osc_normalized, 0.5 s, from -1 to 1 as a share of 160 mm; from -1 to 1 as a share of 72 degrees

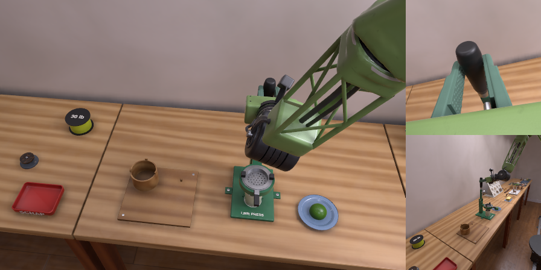R 961 48 377, 81 -52 -28, -54 -84 -1, 28. Base. Camera 439 476 953, 60 -28 -75, -43 -90 -1

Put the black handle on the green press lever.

[-0.001, 0.001, -0.003, 0.000, 0.000, 0.000, 0.20, 0.000, 0.000, 0.000]
